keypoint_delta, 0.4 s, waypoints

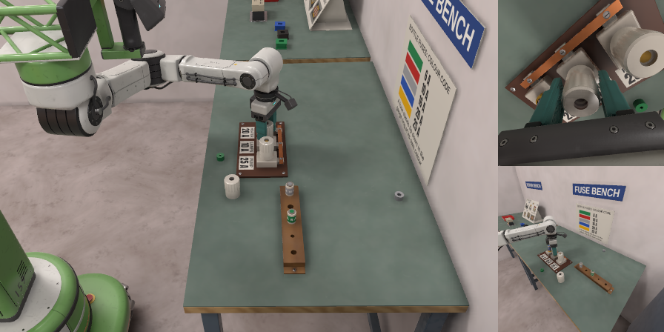R 22 804 1091, 0 100 0, -49 0 -87, 48. Base. Camera 871, -2 65 76, 100 4 0

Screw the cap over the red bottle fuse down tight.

R499500500441500504559500497 B500500500
